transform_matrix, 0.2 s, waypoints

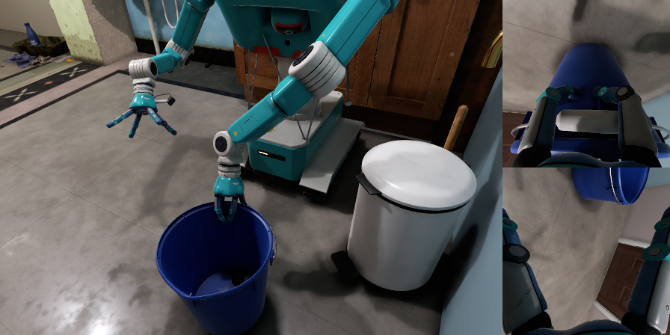R 529 -288 353, 61 36 -70, 79 -36 50, 126, tips 0 -105 99, 104 0 101, 0 104 100, -104 0 101. L 598 55 210, 45 15 -88, -81 48 -33, 16, tips 0 22 121, 19 0 121, 0 -8 125, 1 0 123. Camera 1060 454 871, -65 -43 -62, -51 86 -7
right matrix: 0.074 0.788 0.611 0.529 0.860 -0.360 0.361 -0.288 0.505 0.499 -0.705 0.353; gripper: 0.126; thumb: 0.000 -0.105 0.099; index: 0.104 0.000 0.101; middle: 0.000 0.104 0.100; ring: -0.104 0.000 0.101
left matrix: -0.373 -0.813 0.447 0.598 -0.865 0.479 0.150 0.055 -0.336 -0.331 -0.882 0.210; gripper: 0.016; thumb: 0.000 0.022 0.121; index: 0.019 0.000 0.121; middle: 0.000 -0.008 0.125; ring: 0.001 0.000 0.123

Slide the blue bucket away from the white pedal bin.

right matrix: 0.074 0.788 0.611 0.528 0.860 -0.360 0.361 -0.288 0.505 0.499 -0.705 0.353; thumb: 0.000 -0.105 0.100; index: 0.105 0.000 0.099; middle: 0.000 0.105 0.098; ring: -0.105 0.000 0.099
left matrix: -0.369 -0.809 0.457 0.598 -0.863 0.481 0.155 0.055 -0.345 -0.337 -0.876 0.211; gripper: 0.001; thumb: 0.000 0.010 0.116; index: 0.002 -0.001 0.112; middle: -0.001 0.024 0.100; ring: 0.023 -0.001 0.107
